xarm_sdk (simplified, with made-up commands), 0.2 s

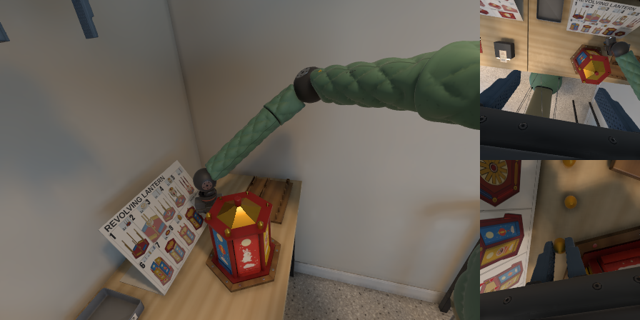R 778 -396 57, 0 0 -100, -85 -52 0, 17. L 738 -65 746, 0 0 -100, 0 -100 0, 110. Base. Camera 350 162 710, 39 -79 -48, -92 -39 -9
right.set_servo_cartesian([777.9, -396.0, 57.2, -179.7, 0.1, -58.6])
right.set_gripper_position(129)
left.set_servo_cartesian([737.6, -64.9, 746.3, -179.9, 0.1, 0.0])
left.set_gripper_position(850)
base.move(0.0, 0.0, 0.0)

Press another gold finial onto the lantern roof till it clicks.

right.set_servo_cartesian([778.4, -396.0, 118.4, -179.8, 0.0, -58.6])
right.set_gripper_position(0)
left.set_servo_cartesian([736.9, -64.8, 746.7, -179.9, 0.2, 0.0])
